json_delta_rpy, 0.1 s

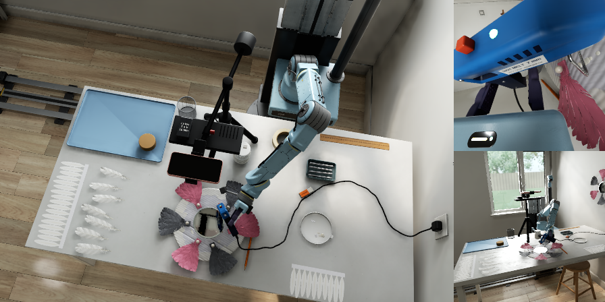R 775 -197 77, 87 -39 -28, -33 -6 -94, 49. Base. Camera 1151 -206 1617, -40 -3 -92, -18 98 4

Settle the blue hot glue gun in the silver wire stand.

{"arm": {"position": {"x": 0.1, "y": 0.5, "z": 7.3}, "rotation": {"roll": -0.2, "pitch": 0.1, "yaw": 0.0}, "grip": 0.61}}
